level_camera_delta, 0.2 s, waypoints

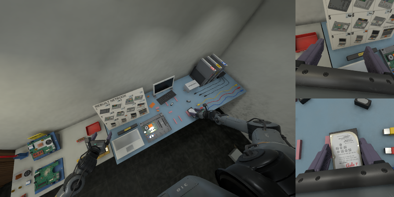R 458 940 341, -45 76 47, 81 12 57, 69. L -315 735 97, -3 63 78, 100 0 4, 94. Base. Camera 967, 0 89 46, 100 0 0

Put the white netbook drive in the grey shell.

R500498500500500500490 L500500500 B500500500
